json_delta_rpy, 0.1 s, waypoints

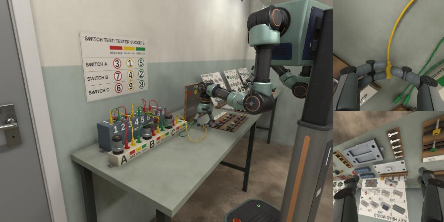R 428 -293 223, 42 -15 -89, -6 98 -19, 126, tips 0 -75 146, 12 74 147, -12 74 147. L 355 246 19, 0 0 -100, 48 88 0, 6, tips 0 12 129, 12 -11 130, -12 -11 130. Base. Camera -403 1020 420, 80 -54 -28, -56 -83 1

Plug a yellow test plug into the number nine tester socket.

{"right": {"position": {"x": -0.1, "y": -0.1, "z": 0.0}, "rotation": {"roll": 0.1, "pitch": -0.1, "yaw": -0.2}, "index": {"index_x": 0.0, "index_y": -0.1, "index_z": 0.0}, "middle": {"middle_x": 0.0, "middle_y": -0.1, "middle_z": 0.0}}, "left": {"position": {"x": 0.7, "y": 0.3, "z": 9.0}, "rotation": {"roll": -0.1, "pitch": -0.1, "yaw": -0.1}, "grip": 0.00, "thumb": {"thumb_x": 0.0, "thumb_y": -3.1, "thumb_z": -1.5}, "index": {"index_x": 0.0, "index_y": 3.5, "index_z": -1.9}, "middle": {"middle_x": 0.0, "middle_y": 2.8, "middle_z": -1.1}}, "base": {"forward": -0.1, "left": 0.2, "turn_left": 0.0}}
